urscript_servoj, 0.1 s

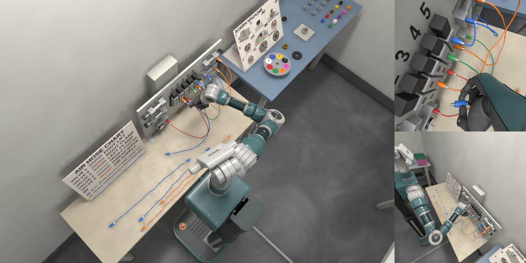R joints 1 63 -2 115 60 -80 126, 478 -318 224, 40 64 -66, 6 -73 -68, 0, tips 10 36 105, 19 56 107, 6 45 63, -11 43 56, -22 42 51. Torso joints 783. Base. Camera -30 269 1702, 23 -31 -92, -73 -68 4
servoj([0.0186, 1.0998, -0.0316, 2.0111, 1.0532, -1.3975, 2.2044])
rq_move(255)
set_thumb([0.010, 0.036, 0.105])
set_index([0.019, 0.056, 0.107])
set_middle([0.006, 0.045, 0.063])
set_ring([-0.011, 0.043, 0.056])
set_little([-0.022, 0.042, 0.051])
set_torso([0.783])
set_base([0.000, 0.000, 0.0000])

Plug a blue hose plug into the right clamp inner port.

servoj([0.2125, 1.0325, -0.1844, 1.9125, 0.9586, -1.4720, 2.2458])
set_thumb([0.014, 0.046, 0.100])
set_index([0.021, 0.042, 0.097])
set_little([-0.021, 0.041, 0.051])
set_base([0.000, 0.000, 0.0001])
